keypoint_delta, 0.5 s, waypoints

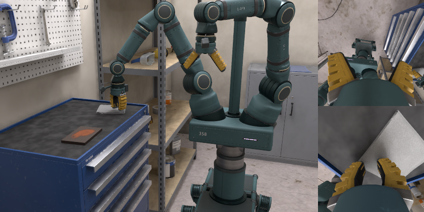R -202 466 1520, 0 100 0, -73 0 68, 30. L 161 211 1121, 0 100 0, -95 0 32, 87. Camera 604, 0 29 96, 100 0 0

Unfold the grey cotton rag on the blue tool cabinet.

R500506500497499502503499496 L500500500496500502505500499
